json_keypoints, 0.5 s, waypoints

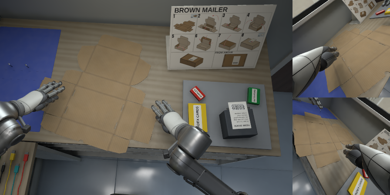R 559 -184 990, -10 3 -99, 89 44 -8, 38, tips 30 105 101, 28 152 109, 5 165 110, -19 156 106. L 612 283 986, -7 -6 -100, -93 36 4, 38, tips 30 -105 101, 29 -152 109, 5 -166 110, -19 -156 106. Base. Camera 378 -117 1882, 33 2 -94, 6 -100 0
{"right": {"points": [571.3, -187.9, 1109.4, 533.2, -196.6, 992.4, 584.7, -171.1, 987.9], "thumb": [30.4, 104.5, 101.2], "index": [28.3, 151.6, 108.9], "middle": [4.7, 165.1, 109.8], "ring": [-18.9, 156.3, 105.6]}, "left": {"points": [620.0, 290.3, 1105.2, 584.8, 293.8, 987.0, 638.7, 273.1, 984.4], "thumb": [30.5, -104.8, 101.0], "index": [28.5, -151.6, 108.9], "middle": [4.8, -165.8, 110.3], "ring": [-18.9, -156.4, 105.6]}, "base": [0.0, 0.0, 0.000]}

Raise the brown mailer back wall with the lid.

{"right": {"points": [613.7, -150.8, 1034.8, 565.5, -154.8, 921.2, 618.1, -131.7, 912.9], "thumb": [30.6, 104.6, 101.1], "index": [28.9, 154.2, 105.4], "middle": [4.7, 165.5, 109.5], "ring": [-19.0, 156.5, 105.5]}, "left": {"points": [702.6, 342.1, 1027.0, 663.1, 335.2, 910.3, 719.4, 322.2, 906.4], "thumb": [30.6, -104.7, 101.1], "index": [28.9, -154.7, 104.8], "ring": [-19.0, -156.5, 105.5]}}
